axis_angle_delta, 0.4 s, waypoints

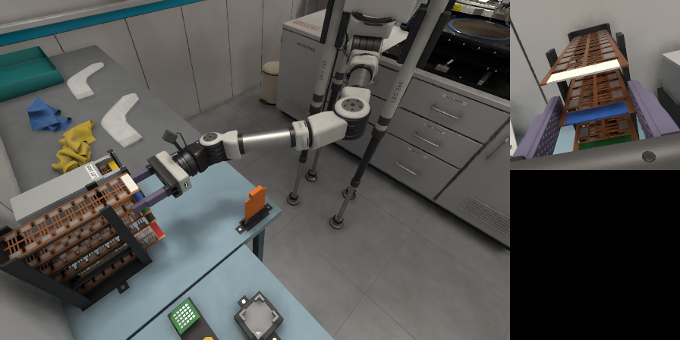R 1054 -218 1074, 97 -24 -2, -24 -97 -1, 66. Base. Camera 1168 184 1519, -56 -37 -74, -56 83 1

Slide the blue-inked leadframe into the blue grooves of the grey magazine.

position: -1.1 0.2 0.1; gripper: 5.9
